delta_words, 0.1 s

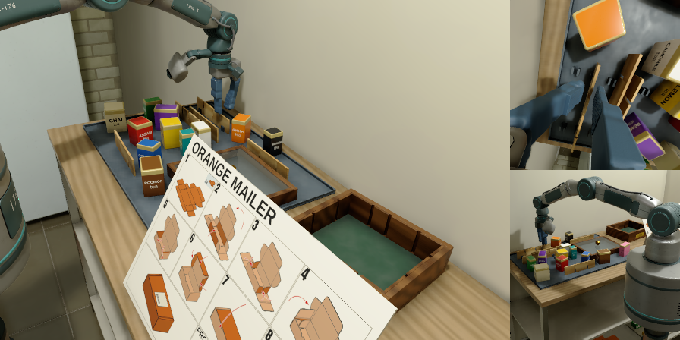R -88 490 1182, -1 100 -1, -84 -1 -54, 20. Base. Camera 565, 2 51 86, 100 -4 0

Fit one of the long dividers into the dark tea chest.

R down 27 tipaway 0 B500500500
